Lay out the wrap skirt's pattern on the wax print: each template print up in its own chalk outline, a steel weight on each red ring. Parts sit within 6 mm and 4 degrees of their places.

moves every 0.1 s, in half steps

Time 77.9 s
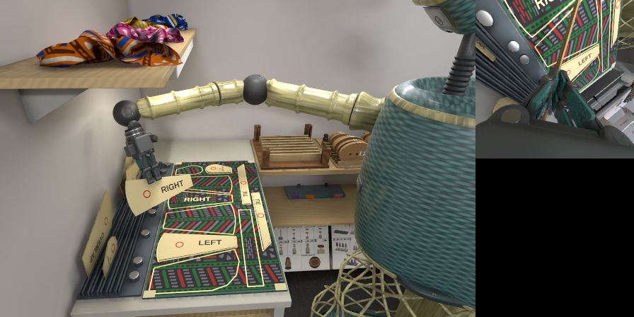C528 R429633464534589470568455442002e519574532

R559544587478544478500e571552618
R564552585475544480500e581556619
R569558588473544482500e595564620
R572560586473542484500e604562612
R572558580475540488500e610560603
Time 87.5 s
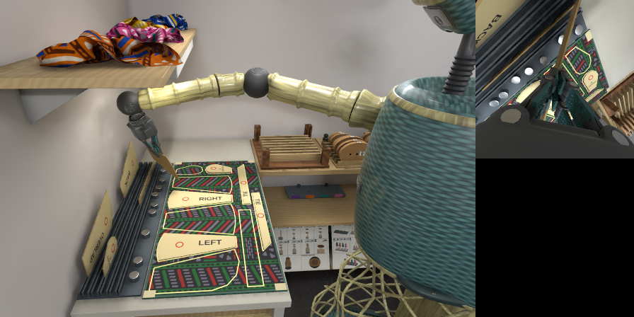C528 R420635518525593525569464563002e521568535

R567516485522452480500e513442507
R573522486524450480500e517438507
R583530488525452482500e521452516
R587538489525452486500e522466522
R591542491527452488500e522474524
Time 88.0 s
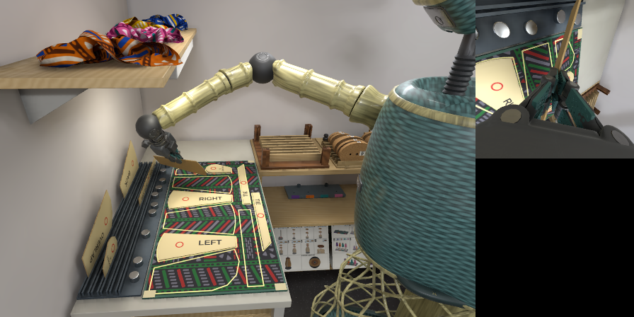C528 R441643515520580556529440575002e526554539

R595542491529454490500e521474520
R593540491527456494500e519472516
R587540495524460496500e515480513
R568536499518470497500e509490509
R548530502512480499500e504498504
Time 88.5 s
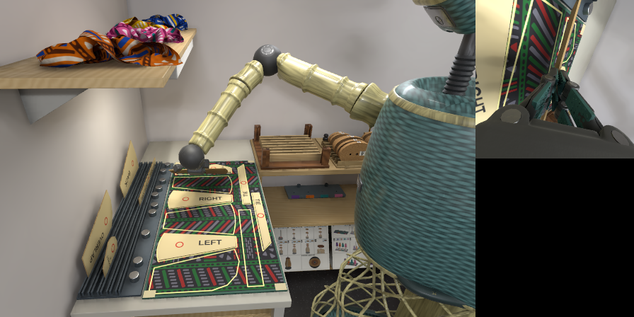C528 R464654513497564577499423564002e531549543

R524516500506490498500
R508506499
R502502498
R500502500
hold
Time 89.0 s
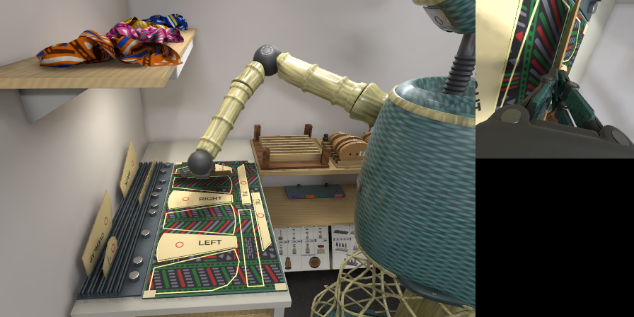C528 R467657513494562578495421562002e531549543

hold
hold
R500500498502498500500
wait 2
R500498500
hold
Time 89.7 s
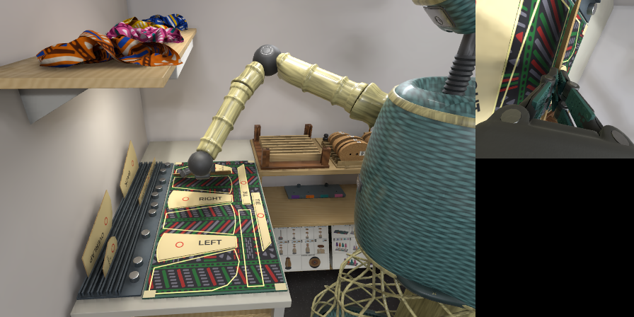C528 R467657513493561579495421561002e530549543

hold
R500504496
R500510496498502500500
R500510498
R500506498500500500514
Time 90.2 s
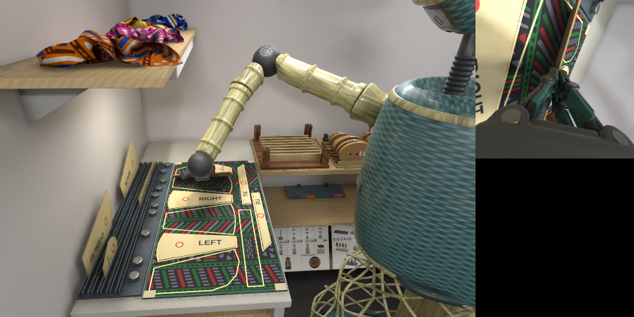C528 R467659513494562578495422562003e530550543

hold
hold
hold
R500502500
R501512490e494514498
R502526480e487524491
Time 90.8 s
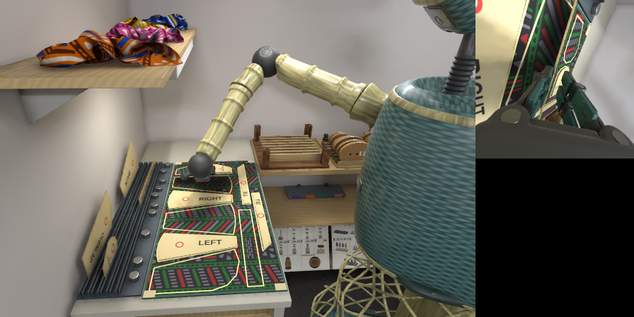C528 R467660512494562578495421562020e529551542

R502542476e479530482
R502548474e478532478
R504534468e480524476
R505512462e482512475
R503494458e486500477
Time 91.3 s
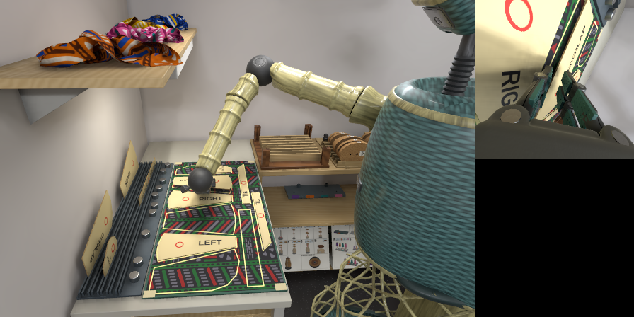C528 R468669504494562579495421561020e524557536

R503486460e489496481
R500480474e497490490
R499474486e500486494
R498478494498502500500
R494482500498504500497
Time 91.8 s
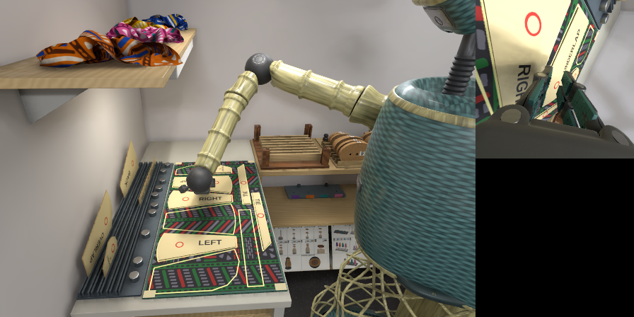C528 R468664498494562578495421562020e523555533

R479478506492512501497
R463470511486522501500e509498515
R443460516478534500500e510508521
R430458521472542502500e508514521
R420454524469546506500e507514517
